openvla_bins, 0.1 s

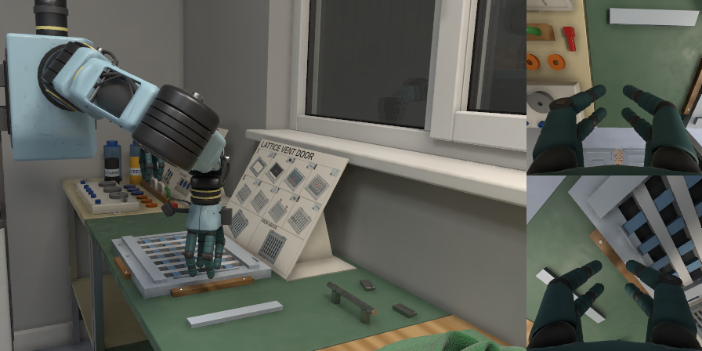R -118 184 1011, -3 98 18, 18 -17 97, 31, tips 19 -24 131, 19 23 131, -19 23 131, -19 -23 131. L -346 0 1547, -3 98 18, 46 17 -87, 21, tips 19 19 131, 19 -19 131, -19 -19 131, -19 19 131. Base. Camera 421, 3 -98 -18

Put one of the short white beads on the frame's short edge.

139 131 112 129 103 124 71 128 128 128 128 128 128 128 128 128 128 128 128 128 128 128 128 128 128 50 128 128 128 128 128 128 128 128 128 128 128 128 128 128 128
